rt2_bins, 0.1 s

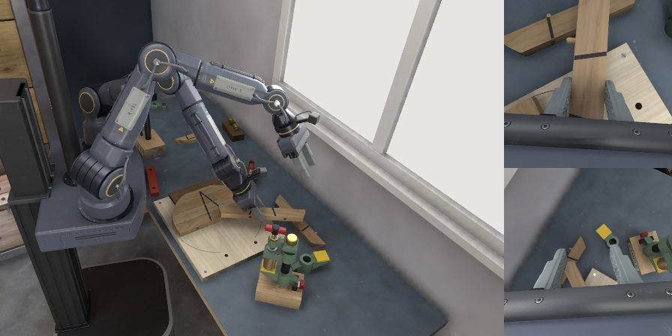R 631 -288 330, 45 -35 -82, -62 -78 0, 55. L 547 -192 76, 56 -15 -82, -27 -96 -1, 40. Base. Camera 173 -1098 1020, 26 74 -61, 96 -27 9

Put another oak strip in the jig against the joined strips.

0 128 128 128 128 128 128 127 115 128 129 128 128 143 185 128 128 128
